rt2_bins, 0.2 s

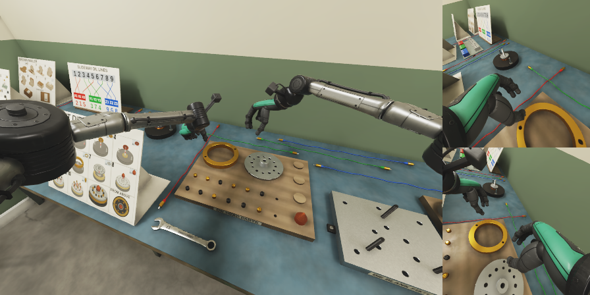R 631 -178 179, -11 25 -96, 91 41 0, 36, tips 15 21 125, 24 72 125, 6 72 125, -10 40 66, -21 39 60. L 679 31 118, 29 -29 -91, -70 -72 0, 37, tips 15 -20 124, 24 -72 125, 6 -71 125, -10 -40 66, -21 -39 59. Base. Head -5 36. Camera 108 -8 518, 77 -7 -63, -8 -100 0

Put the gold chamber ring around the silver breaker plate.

0 121 155 96 142 135 161 160 128 128 128 128 128 128 128 128 128 128 128 128 128 128 128 139 111 109 117 117 125 185 128 123 128 128 129 128 128 129 128 128 128 127 128 128 128 128 128 128 128 128
